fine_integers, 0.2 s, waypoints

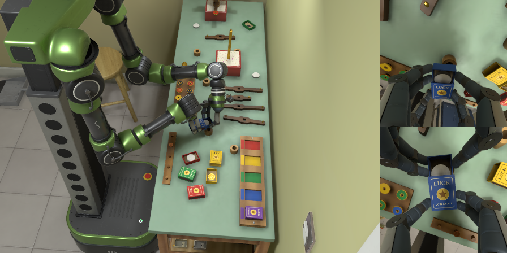R 408 49 830, 19 9 -98, 43 -90 0, 43, tips 0 -31 145, 12 30 146, -12 30 146. L 473 80 828, -25 -12 -96, 43 -90 0, 39, tips 0 28 145, 12 -27 147, -12 -27 147. Base. Camera 481 -1127 2259, -5 63 -77, 100 7 0
40844,4941,83017,-29995,-6776,-3177,4328,0,-3053,14548,1152,2978,14646,-1151,2991,14599,47252,8040,82768,29774,6654,-4127,3863,0,2847,14495,1151,-2735,14650,-1152,-2718,14653,0,0,0

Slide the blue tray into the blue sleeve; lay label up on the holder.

40862,4962,82979,-29984,-6774,-3024,2871,0,-2097,14350,1152,2197,14506,-1151,2255,14501,47627,8182,82706,29777,6675,-4188,3770,0,2947,14495,1151,-2835,14650,-1152,-2818,14653,0,11,1
